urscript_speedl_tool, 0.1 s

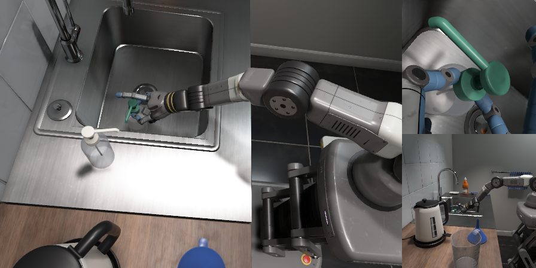R -119 817 457, -81 57 13, 16 0 99, 25, tips 0 -21 121, 76 0 121, 0 17 120, -76 0 122. Camera 1681, 9 90 42, 100 -10 0

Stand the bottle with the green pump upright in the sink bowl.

speedl(in_tool([0.007, 0.003, -0.005, 0.00, 0.00, 0.00]), a=5)
rq_move(233)
set_thumb([0.000, -0.100, 0.050])
set_index([0.000, 0.000, 0.000])
set_middle([0.000, 0.140, 0.080])
set_ring([0.000, 0.000, 0.000])
